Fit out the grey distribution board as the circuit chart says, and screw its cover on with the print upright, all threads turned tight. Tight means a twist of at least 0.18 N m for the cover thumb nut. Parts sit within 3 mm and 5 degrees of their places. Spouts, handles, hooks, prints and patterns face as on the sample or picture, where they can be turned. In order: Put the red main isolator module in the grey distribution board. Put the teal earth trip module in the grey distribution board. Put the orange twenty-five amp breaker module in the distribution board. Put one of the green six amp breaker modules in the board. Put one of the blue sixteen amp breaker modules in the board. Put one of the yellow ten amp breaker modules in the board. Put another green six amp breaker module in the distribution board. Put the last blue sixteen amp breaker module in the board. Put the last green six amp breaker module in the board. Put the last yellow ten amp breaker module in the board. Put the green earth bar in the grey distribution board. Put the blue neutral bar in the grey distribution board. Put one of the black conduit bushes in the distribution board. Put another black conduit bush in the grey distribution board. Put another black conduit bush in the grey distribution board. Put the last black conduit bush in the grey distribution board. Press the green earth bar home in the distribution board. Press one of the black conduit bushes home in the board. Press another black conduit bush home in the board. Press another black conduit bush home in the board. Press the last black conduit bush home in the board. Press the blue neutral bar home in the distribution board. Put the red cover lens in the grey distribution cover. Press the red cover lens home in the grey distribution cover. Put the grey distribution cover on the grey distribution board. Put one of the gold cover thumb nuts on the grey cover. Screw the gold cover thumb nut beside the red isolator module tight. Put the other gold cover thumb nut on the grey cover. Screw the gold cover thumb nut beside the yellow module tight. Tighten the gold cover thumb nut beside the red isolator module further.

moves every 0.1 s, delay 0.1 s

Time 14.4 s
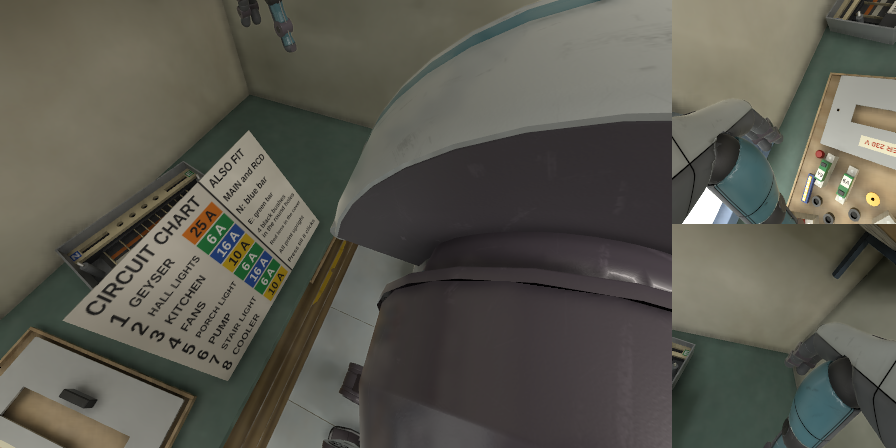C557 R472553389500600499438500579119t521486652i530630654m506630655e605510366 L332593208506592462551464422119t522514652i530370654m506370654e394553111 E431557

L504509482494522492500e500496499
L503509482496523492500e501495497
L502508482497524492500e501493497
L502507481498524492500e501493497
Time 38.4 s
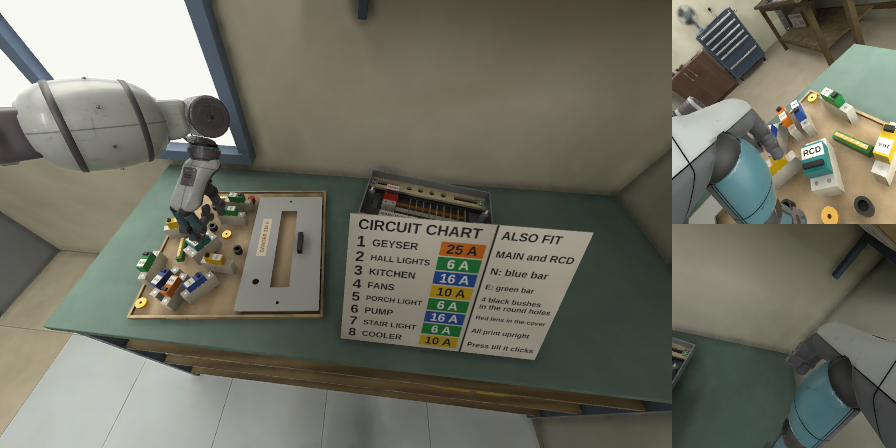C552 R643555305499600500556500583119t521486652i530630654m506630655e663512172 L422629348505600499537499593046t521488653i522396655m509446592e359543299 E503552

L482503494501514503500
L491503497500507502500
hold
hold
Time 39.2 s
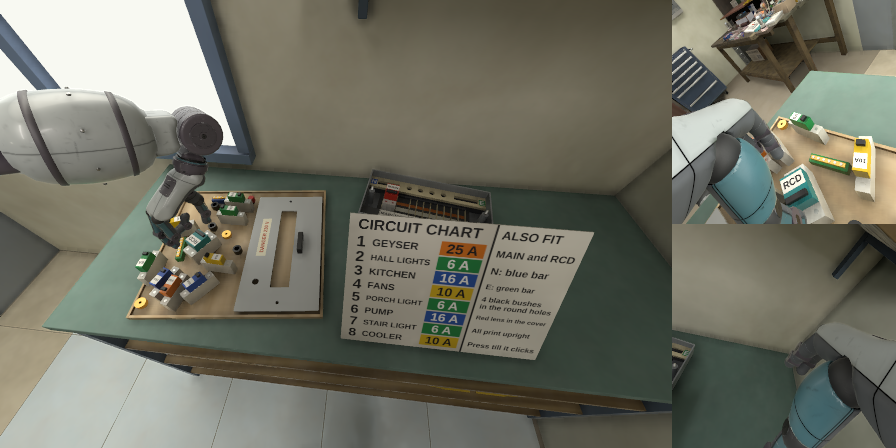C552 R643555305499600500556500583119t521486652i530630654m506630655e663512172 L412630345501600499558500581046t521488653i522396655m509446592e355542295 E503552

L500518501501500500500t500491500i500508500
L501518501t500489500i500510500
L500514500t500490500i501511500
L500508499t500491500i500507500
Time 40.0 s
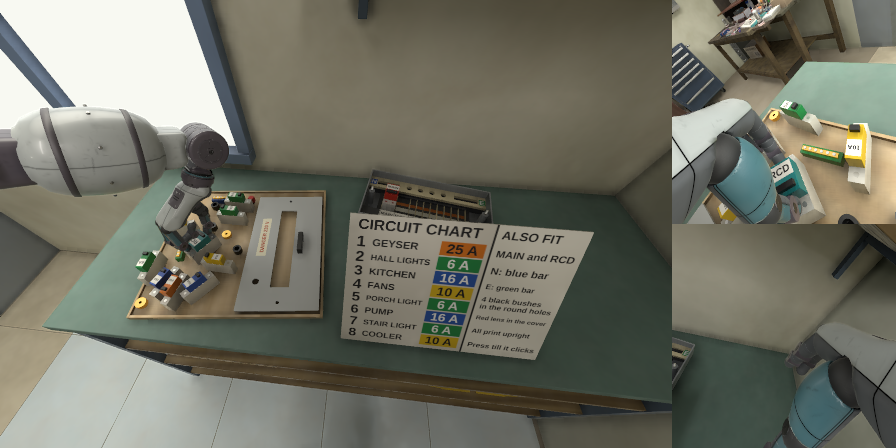C552 R643555305499600500556500583119t521486652i530630654m506630655e663512172 L412639345501600500558499581024t522473653i522411654m509446592e356545296 E503552

Lt501485497i502515497m500500496
Li502515497m500500496
Lm500500496
Lm500500496
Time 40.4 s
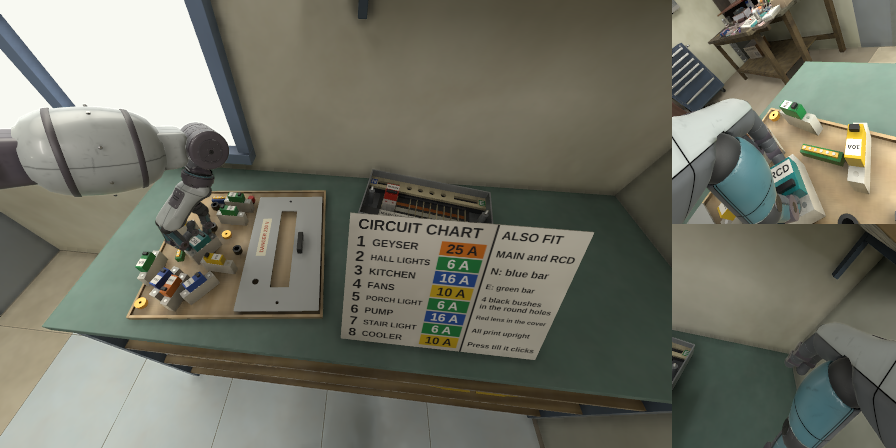C552 R643555305499600500556500583119t521486652i530630654m506630655e663512172 L412639345501600500558499581022t521472653i522412654m509446586e356545296 E503552

hold
Lm500500497
hold
Lm500499498
hold
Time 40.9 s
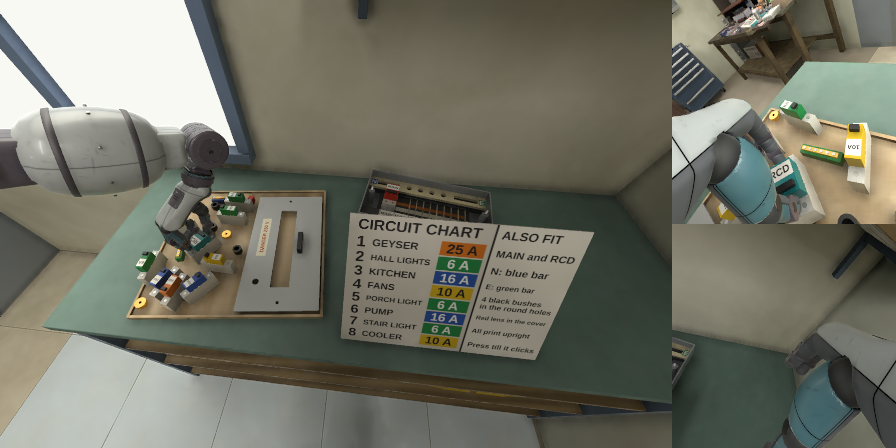C552 R643555305499600500556500583119t521486652i530630654m506630655e663512172 L412639345501600500558499581022t521472653i522413654m509446580e356545296 E503552

L500499500m500498498
L500494500
L501486500500499500500
L504472501500496500500e499487499
L508460501500491500500e500484500
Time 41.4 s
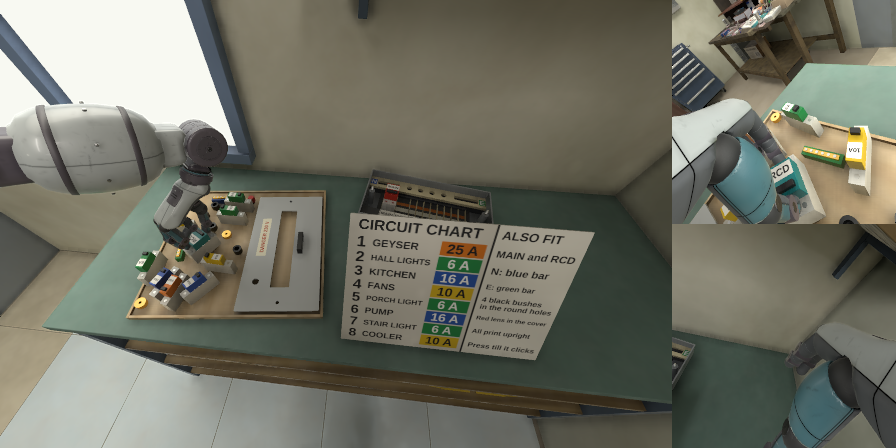C552 R643555305500600500556500583119t521486652i530630654m506630655e663512172 L413636345501600500558499582023t521472653i522413654m509444578e356545295 E503552

L517455504499482500500e503485504
L526461505499474500500e507490509
L534472509499466500500e510494512
L539485510499461499500e510499511
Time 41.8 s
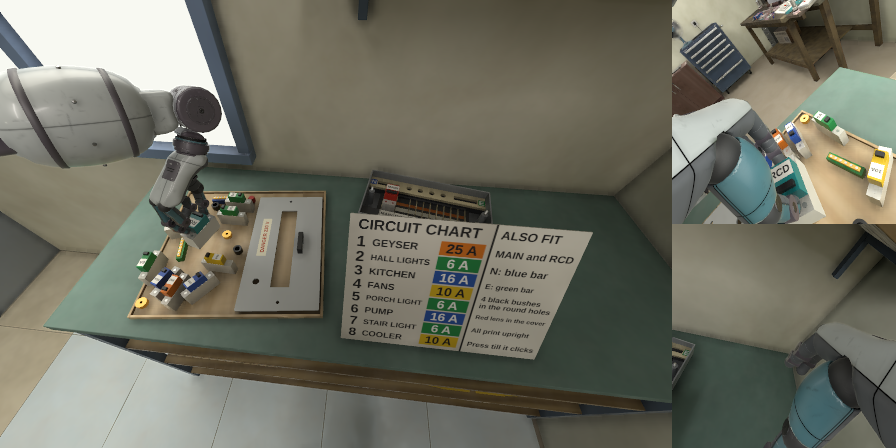C552 R643555305500600500556500583119t521486652i530630654m506630655e663512173 L420619347500600501535499593024t521472653i522413654m509444578e357539297 E503552

L542494511500459499500e509503510
L543498511500459499500e506504507
L545500510500459499500e504505505
L547499511500459499500e502504502
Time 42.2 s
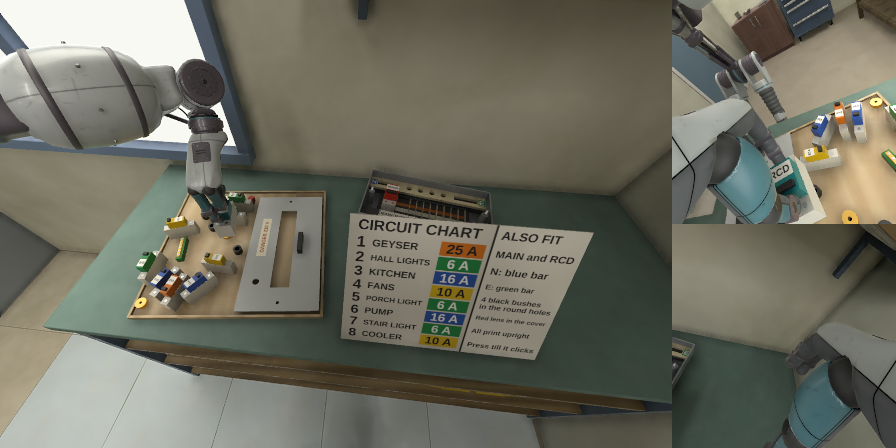C552 R643555305500600500556501583119t521486652i530630654m506630655e663512172 L437615351499600500477500597023t521472653i522413654m509444578e361539301 E503552

L548500511500459498500e501504501
L549501512501460498500e500502500
L551501512501460498500e501500501
L553499513501461498500e503498503
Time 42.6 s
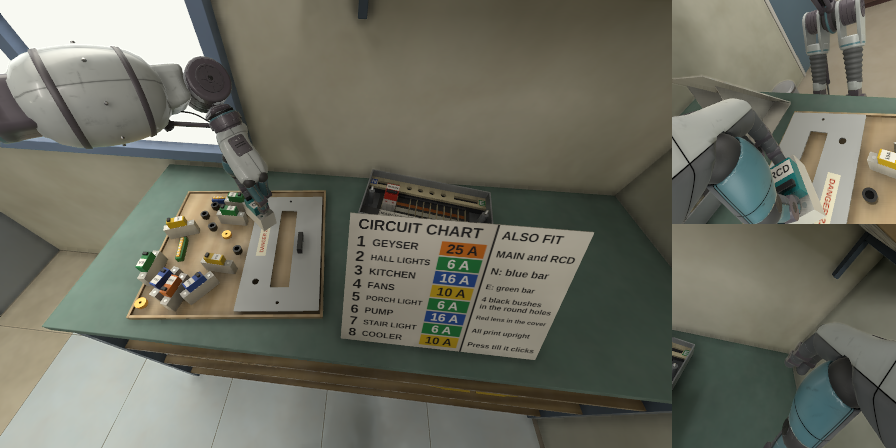C552 R643555305500600500556501583119t521486652i530630654m506630655e663512172 L458615355498600499426499567024t521472653i522413654m509444578e363540303 E503552

L555499513501462498500e506495506
L556500513501463498500e512491511
L554500513502466499500e516486514
L552500513502469499500e520482517
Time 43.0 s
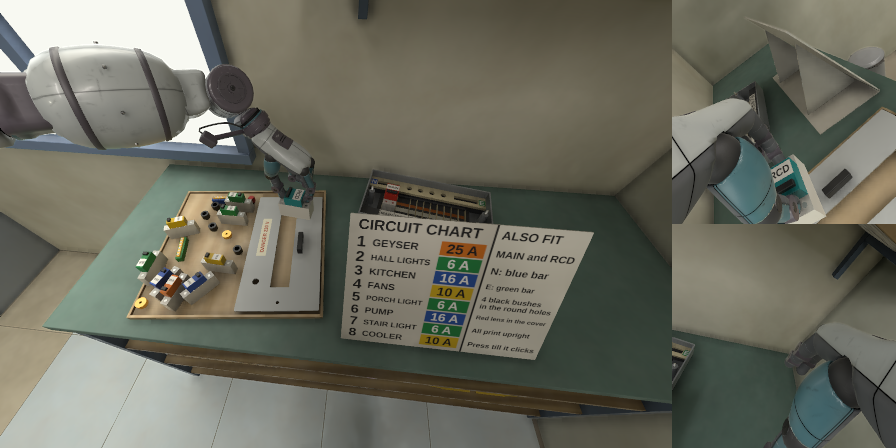C552 R643555305500600500556500583119t521486652i530630654m506630655e663512172 L481615361499600498401499516023t521472653i522413654m509444578e367537307 E503552

L549500512502472498500e526478520
L546499511502475498500e530477521
L545498511501477499500e533476521
L545499512501478499500e535491522
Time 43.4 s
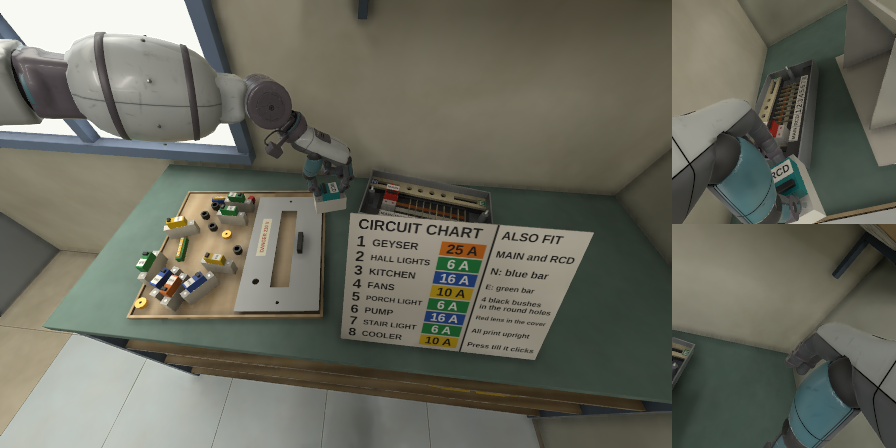C552 R643555305500600500556500583119t521486652i530630654m506630655e663512172 L502615365499600499403499474023t521472653i522413654m509444578e379528316 E503552

L547499513502478499500e532514521
L548502513502477500500e534535522
L554499518502474500500e544535524
L560500520501470499500e560524527
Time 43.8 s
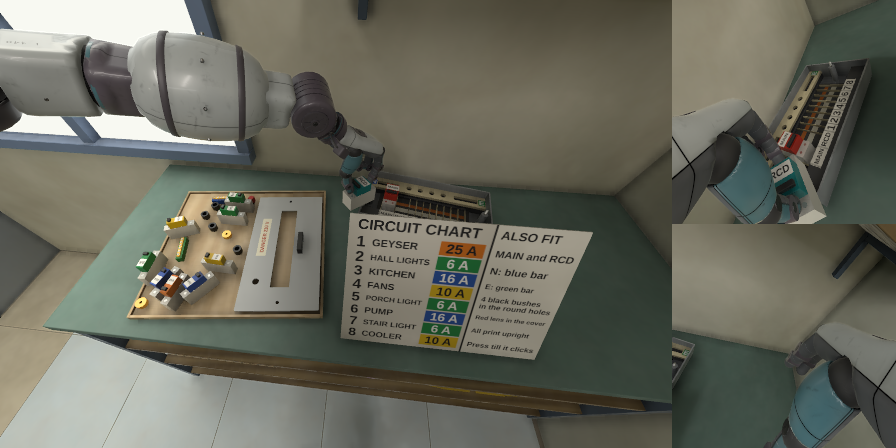C552 R643555305500600500556500583119t521486652i530630654m506630655e663512173 L522615370499600498417498444023t521472653i522413654m509444578e394532325 E503552

L562499520502469499500e568512525
L559500519502470500500e571508521
L547503516502474500500e563507515
L533510512502480501500
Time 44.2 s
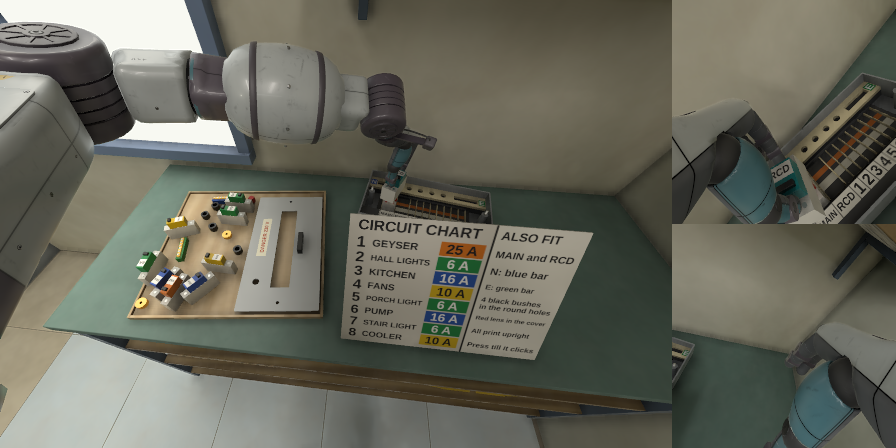C552 R643556305500600500556500583119t521486652i530630654m506630655e663512173 L547615378500600497449498414023t521472653i522413654m509444578e422539335 E503552

L518519508502488500500
L508528504502494500500
L502531501e508517500
L501526501e504513500
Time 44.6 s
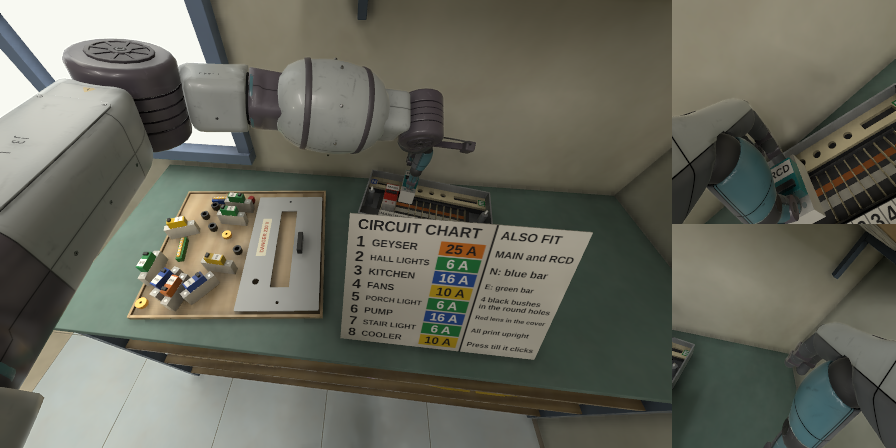C552 R643555305500600500556500583119t521486652i530630654m506630655e663512173 L557623382500600498468499405024t521472653i522413654m509444578e436545337 E503552

L501517500e502509500
L500510499e501506500
L500503500e500502499
Le499501499
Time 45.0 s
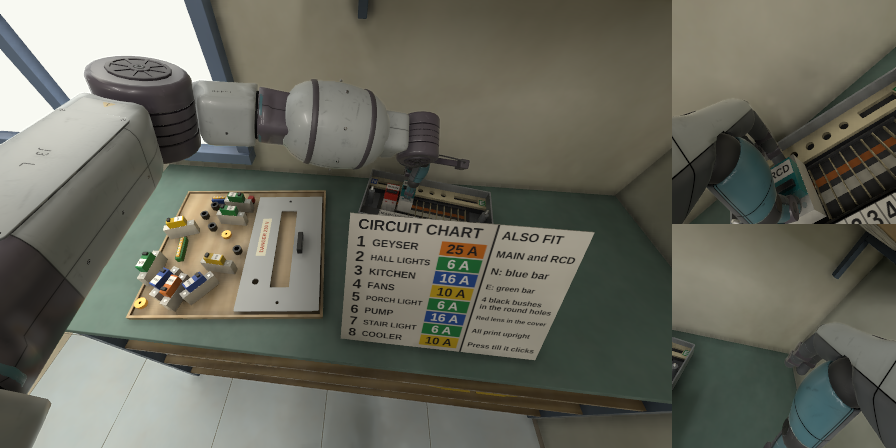C552 R643555305499600500556500583119t521486652i530630654m506630655e663512172 L557631382500600499468499405024t521472653i522413654m509444578e438549337 E503552

hold
hold
L499503500
L498507500499500500500
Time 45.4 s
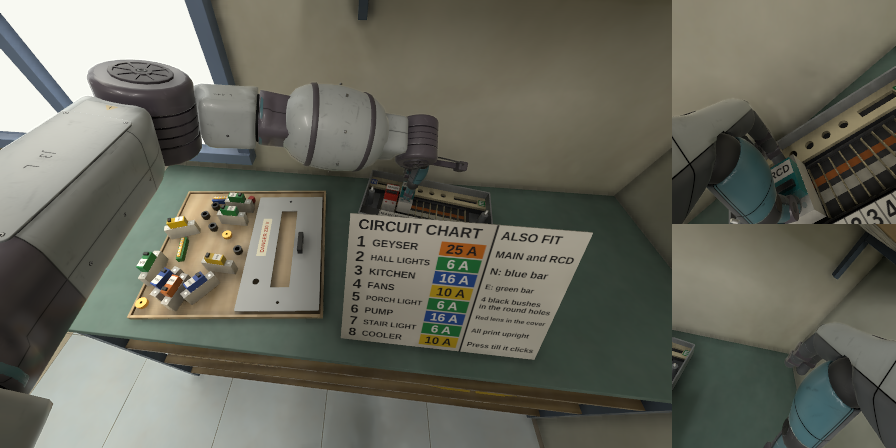C552 R643556305500600500556500583119t521486652i530630654m506630655e663512172 L557632382500600499468499405024t521472653i522413654m509444578e438550337 E503552

L498508500
L499506501500499500500
L499506500
L500508499
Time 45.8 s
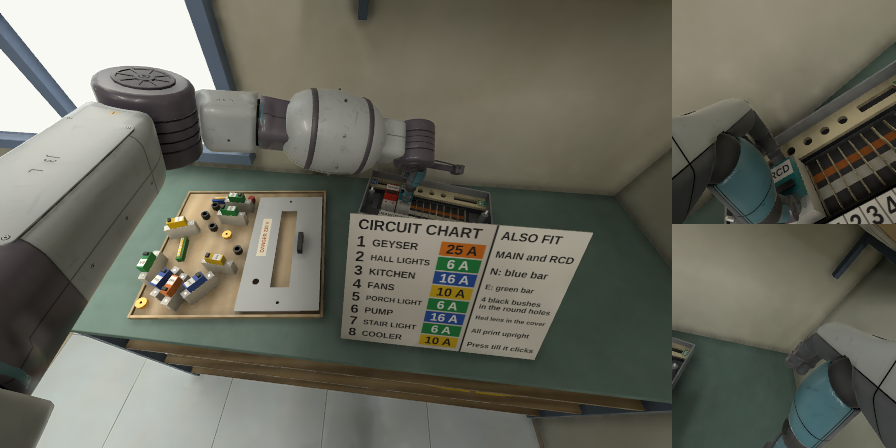C552 R643555305500600500556500583119t521486652i530630654m506630655e663512172 L557635382500600499469499405024t521472653i522413654m509444578e438552336 E503552

L500512500
L500516500e503506500
L499520500e503507500
L499524500
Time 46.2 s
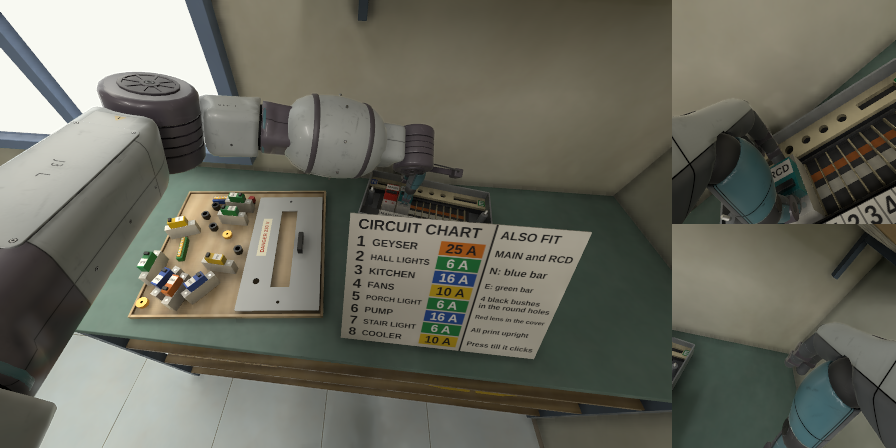C552 R643555305500600500556500583119t521486652i530630654m506630655e664512173 L557637383500600499469499405023t521472652i522413654m509444578e439553337 E503552

L499522499
L499524499
L499522500
L499518500
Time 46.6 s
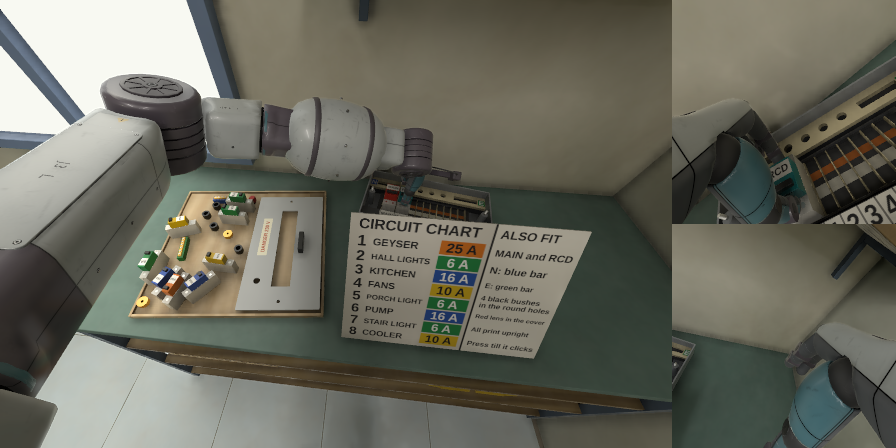C552 R644555305500600500556500583119t521486652i530630654m506630655e664512174 L557639384501600500469500405023t521473652i522413654m509444578e439554338 E503552

L499509500
L499501499
L500499499
Le502496500
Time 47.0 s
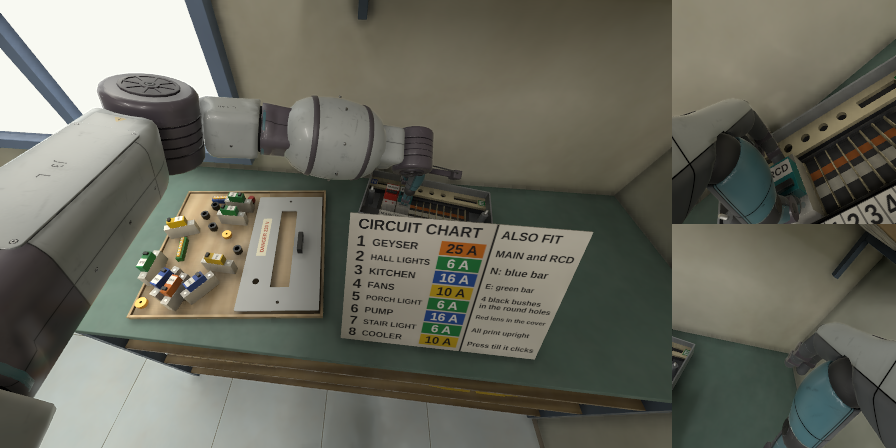C552 R643555305499600500556500583119t521486652i530630654m506630655e663512173 L557638382500600499469499405024t521473652i522413654m509444578e438554336 E503552

hold
hold
hold
hold
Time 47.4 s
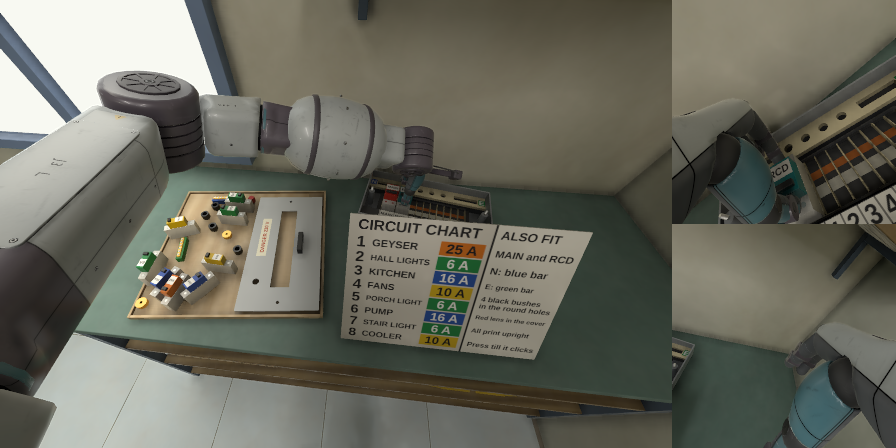C552 R643555305500600500556500583119t521486652i530630654m506630655e663512173 L557638382500600499469499405023t521472652i522413654m509444578e438553337 E503552

L500500500t501493499i501508499
L500499500t500499500i500500501
L500498500t500501500i500499500
L499496500
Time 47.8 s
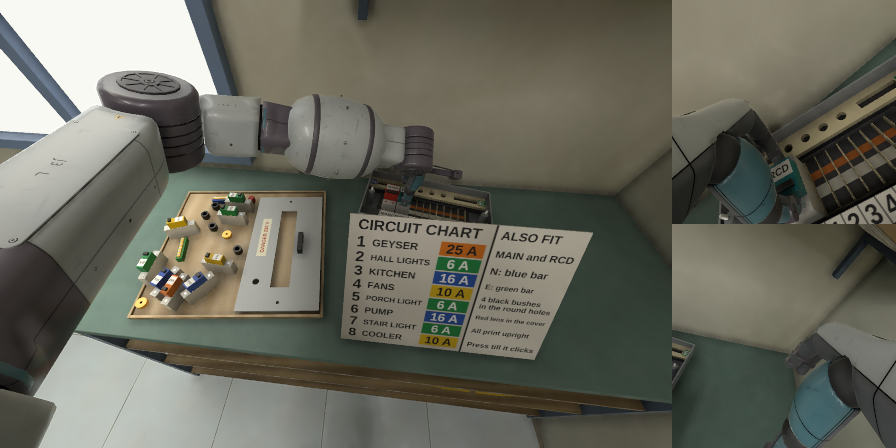C552 R643555305500600500556500583119t521486652i530630654m506630655e663512172 L557638382500600499469499405025t521473653i522412655m509444578e438553336 E503552

L499492500i500500499
L498488500t500501500i500499500
L490482499t500505500i499495500m500500501
L479478497t500509500i499490500m500501506e477484499
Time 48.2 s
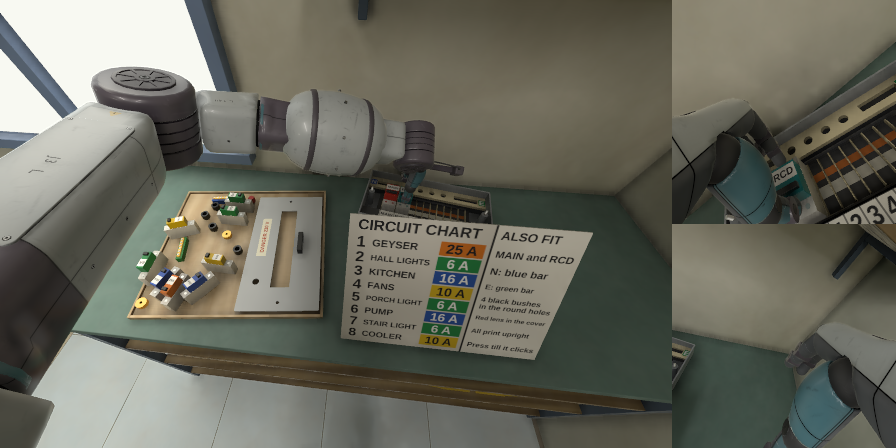C552 R643555305499600500556500583119t521486652i530630654m506630655e663512172 L556635382500600499469499405027t521474653i522410654m509444578e437551336 E503552

L463484492499500499500t500511500i499489500m500500507e461485495
L449493485499500498500t500509500i500491500m500500507e447492490
L438498480499500498500m500500507e437496484
L434501476499500498500m500501506e432499478
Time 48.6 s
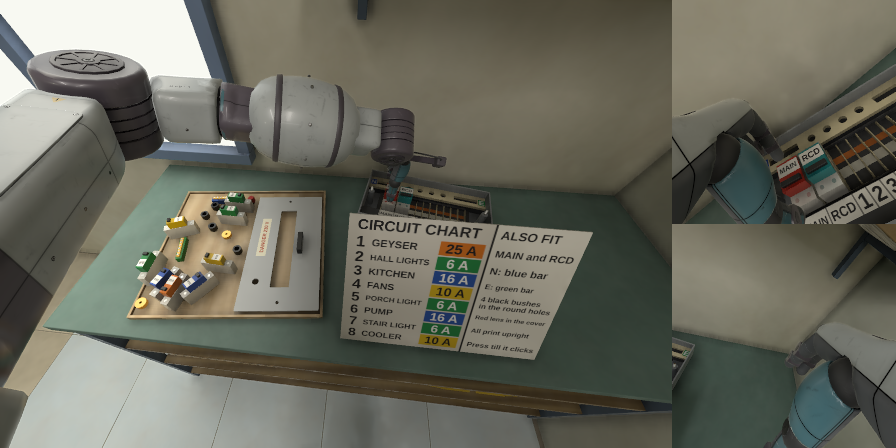C552 R643555305499600500556500583119t521486652i530630654m506630655e663512172 L541628379501600499469499405043t521485653i521398654m509444586e421546334 E503552

L434500474498499497500m500501505e431499472
L434501472498499497500e432499467
L434501471498499498500e433499462
L434502471498500498500e435499457
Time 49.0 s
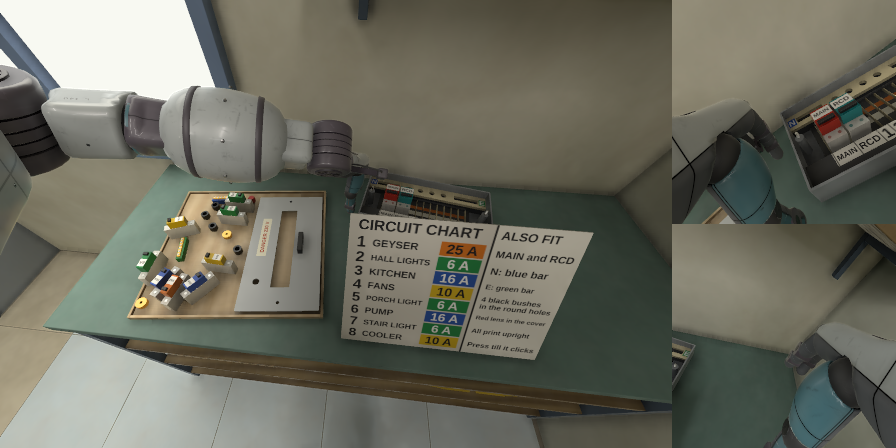C552 R643555305499600500556500583119t521486652i530630654m506630655e663512172 L513627369506600498470500405046t521488653i521396654m509446592e391545323 E503552

L434501470498500498500e437498451
L435501469498499498500e440498446
L436500469499499497500e443497440
L436502468499500497500e446497434
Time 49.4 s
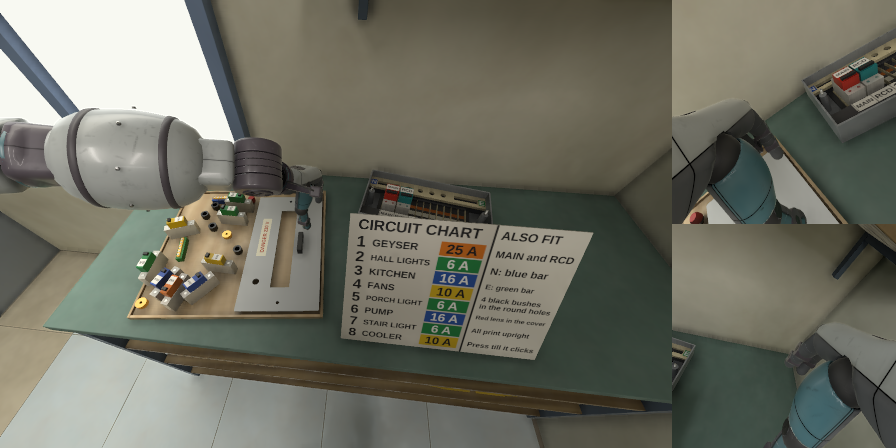C552 R643555305499600500556500583119t521486652i530630654m506630655e663512172 L485627356509600497471500404046t521488653i521396654m509446593e363545303 E503552

L436501467498500498500e451497429
L437500467498499498500e456497424
L437501467498499498500e461496419
L437502466499500498500e468496415
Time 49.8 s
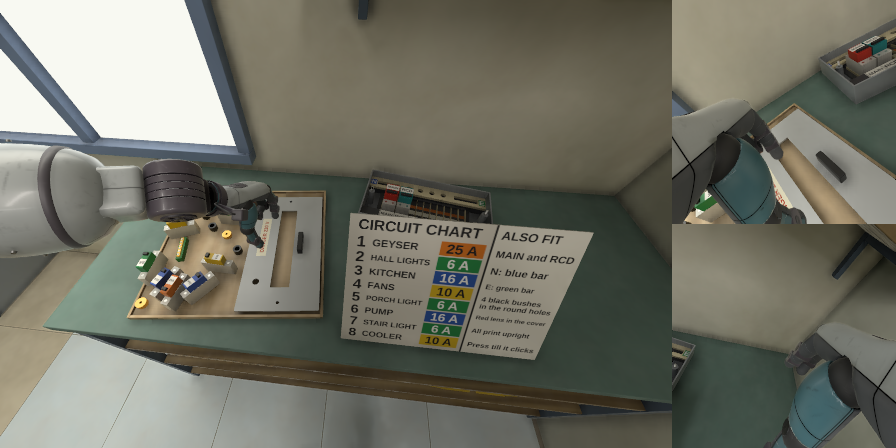C552 R643555305499600500556500583119t521486652i530630654m506630655e663512172 L457627343513599496472500404046t521488653i521396654m509446593e341544273 E503552

L438500465499500497500
L439500464
L440501465499499498500
L444503466499499498500
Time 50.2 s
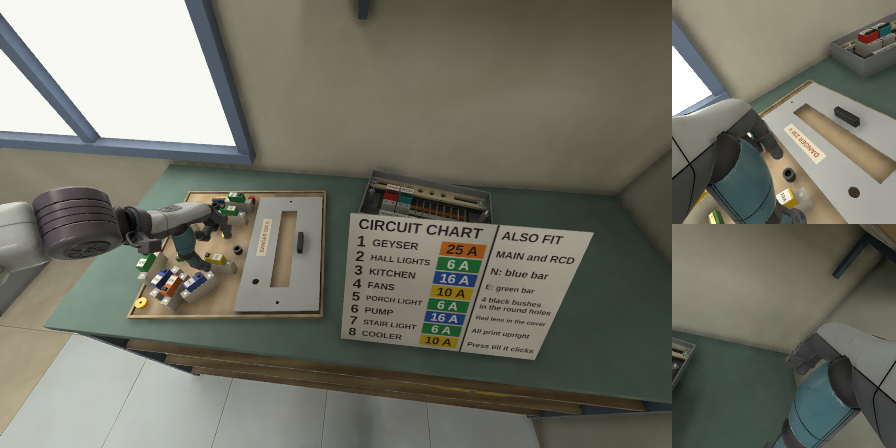C552 R643555305499600500556500583119t521486652i530630654m506630655e663512172 L430627328517598495472500404046t521488653i521396654m509446593e328542234 E503552

L452506471498500498500e501497433
L462507477
L477506486499500499500
L490504494
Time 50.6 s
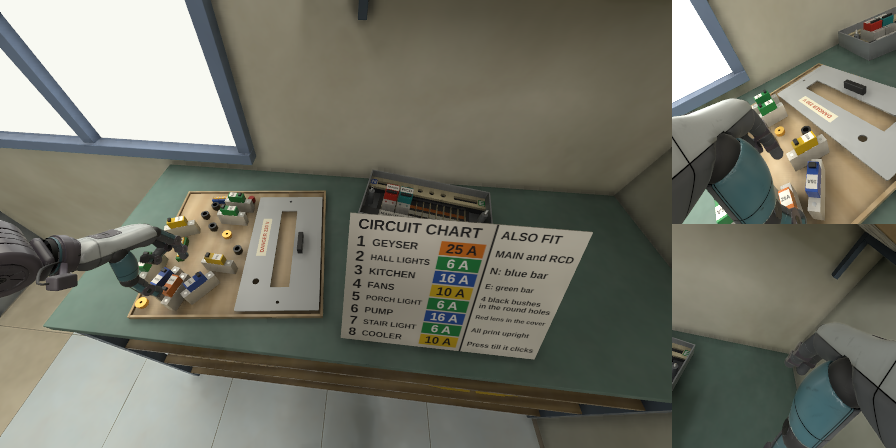C552 R643555305499600500556500583119t521486652i530630654m506630655e663512173 L409629316520598495473500404046t521488653i521396654m509446593e328541205 E503552

L497503498
L499501500
hold
hold
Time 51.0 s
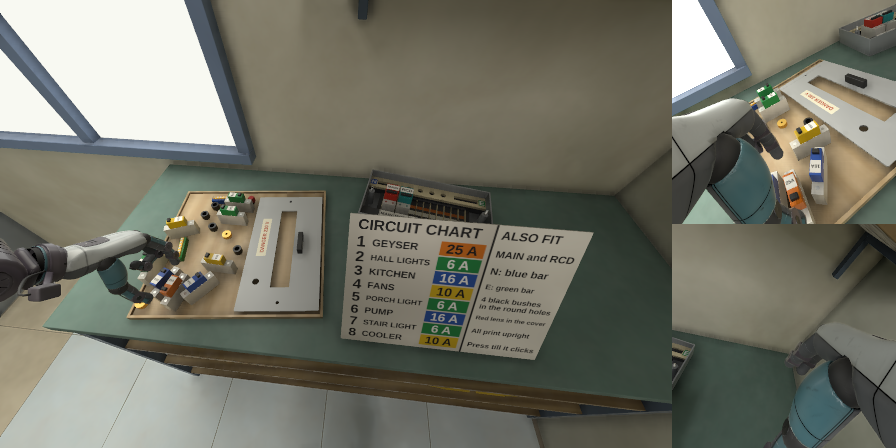C552 R643555305499600500556500583119t521486652i530630654m506630655e663512172 L406630313520598494473500404046t521488653i521396654m509446593e328540201 E503552

L501506500t500497500i500502500
L501513500t500493500i500506500
L501518500t500490500i500509500
L500518500t500489500i500510500
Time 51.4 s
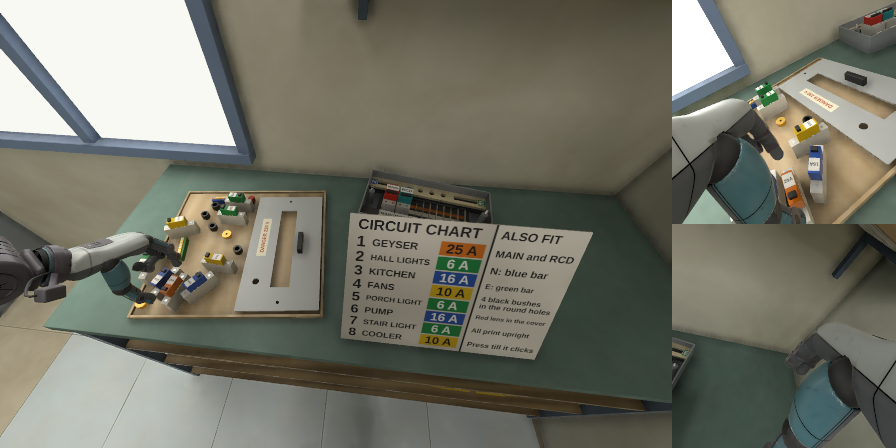C552 R643555305500600500556500583119t521486652i530630654m506630655e663512173 L406633314520598494473500404042t521485653i521399654m509446593e328540203 E503552

L500514500t500490500i501510500
L501509499t500491500i500506500
L500504499t500499500i500503500
L500501500t501496499i501508499m500500497
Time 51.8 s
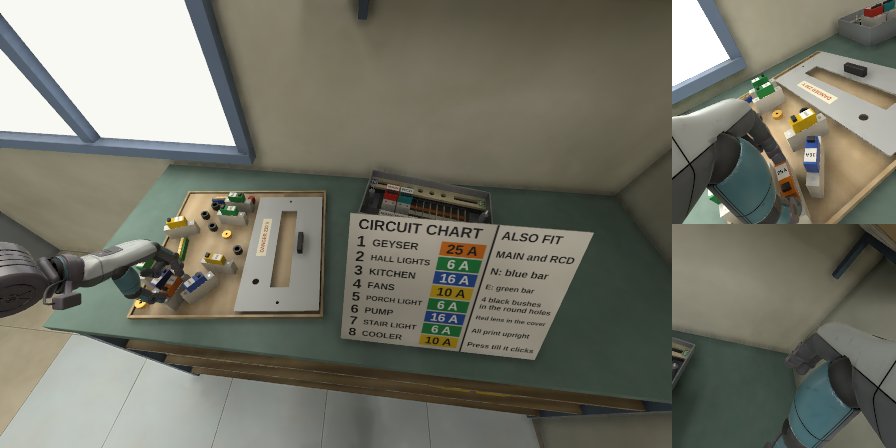C552 R643555305500600500556500583119t521486652i530630654m506630655e663512172 L407639313520598494473500404025t521473653i522410655m509446593e328540206 E503552

Lt501490498i502514497m500501496
Lt501488498i502514497m500500496
Lt501485497i502516497m500500496
Lm500500496
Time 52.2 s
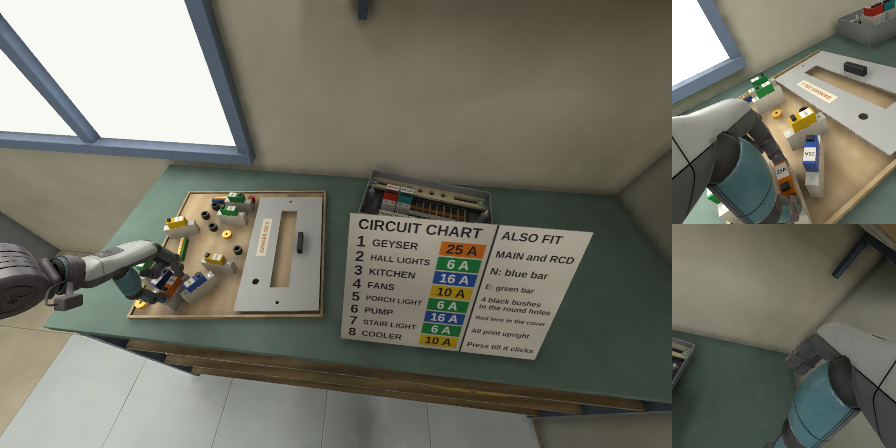C552 R643555305499600500556500583119t521486652i530630654m506630655e663512172 L406639314520598494473500404023t521473653i522412654m509446589e328540206 E503552

Lm500500496
Lm500500496
hold
Lm500500496
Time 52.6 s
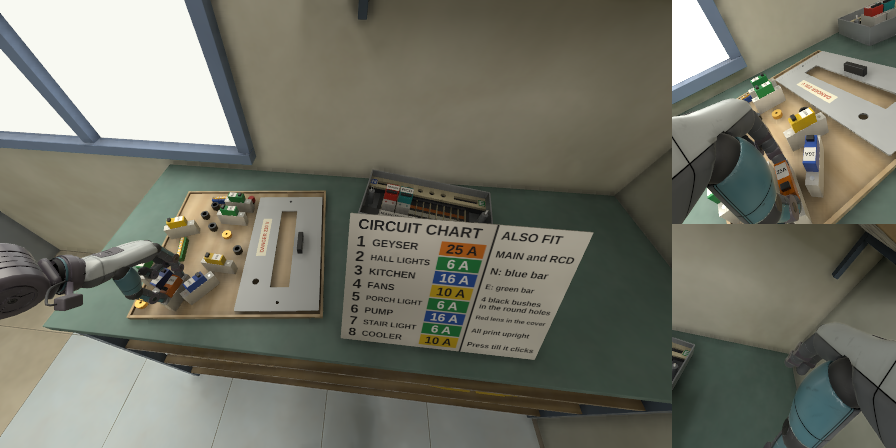C552 R643555305499600500556500583119t521486652i530630654m506630655e663512172 L407639314520598494473500404022t521472653i522412654m509446584e328540206 E503552

hold
hold
L500494500m500498498
L500486500
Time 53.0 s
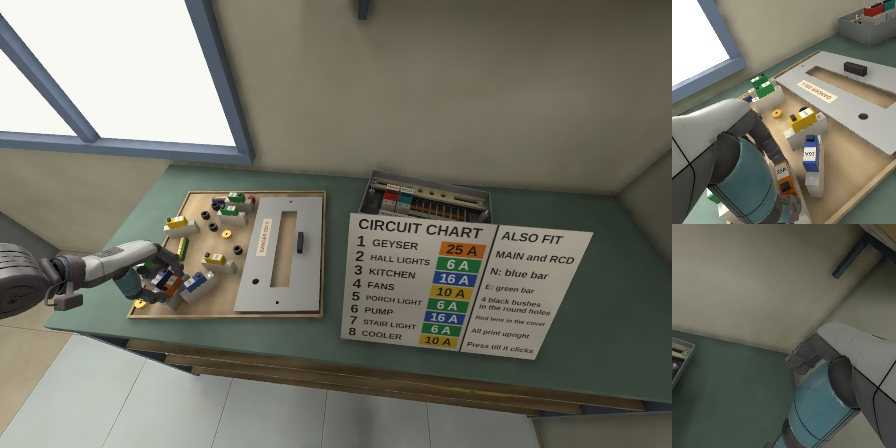C552 R643555305499600500556500583119t521486652i530630654m506630655e663512172 L407639314520598494473500404022t521472653i522412654m509446580e328540206 E503552

L500472500e502500486
L501461500e503501483
L504456501e502499486
L511460503e501502497
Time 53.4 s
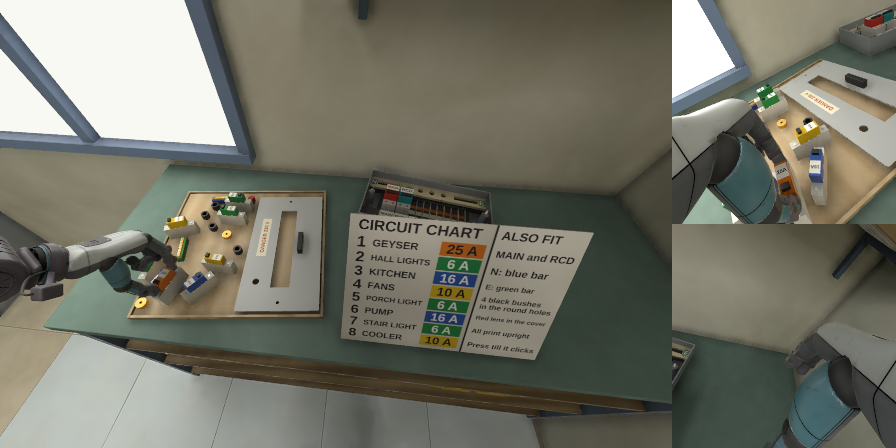C552 R643555305500600500556500583119t521486652i530630654m506630655e663512172 L407628314520598494473500404023t521472653i522413654m509444578e328540200 E503552

L524471511
L538485517
L551495524
L561499528
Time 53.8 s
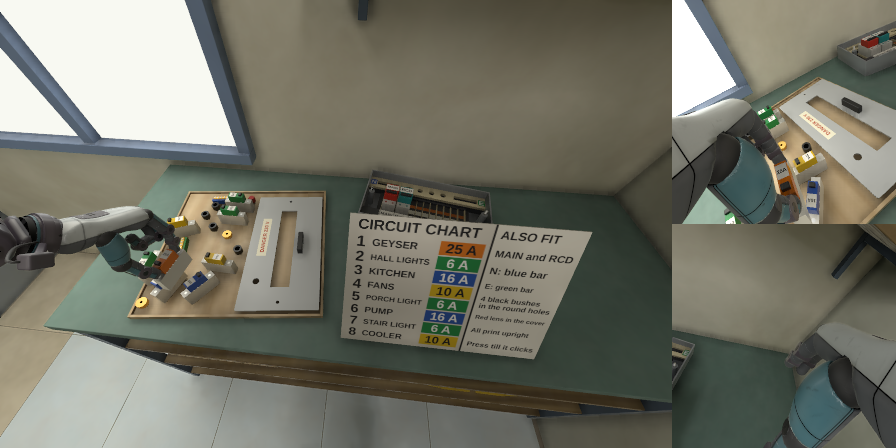C552 R643555305500600500556500583119t521486652i530630654m506630655e663512173 L416616318520598494473500404023t521472653i522413654m509444578e328541208 E503552

L564500529
L564499529
L564499529e521500591
L564500529
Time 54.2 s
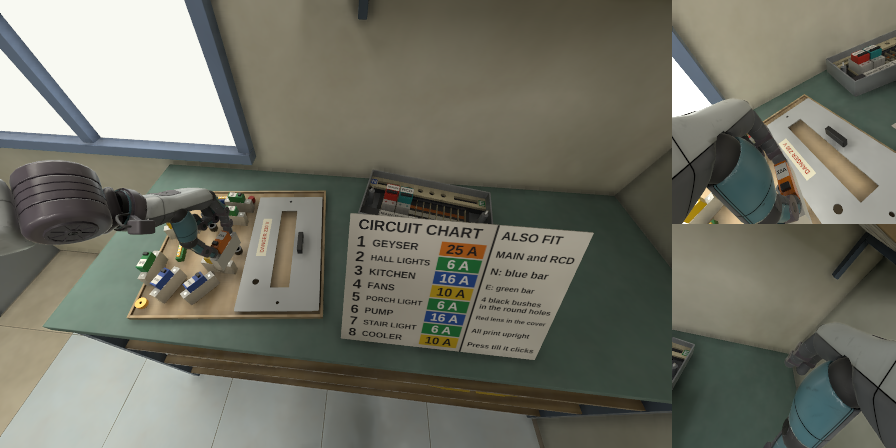C552 R643555305500600500556500583119t521486652i530630654m506630655e663512173 L444615329520598493473499404023t521472653i522413654m509444578e330542244 E503552

L563499531
L563500531500501500500e540503579
L563499532e545501574
L563499532e549501568
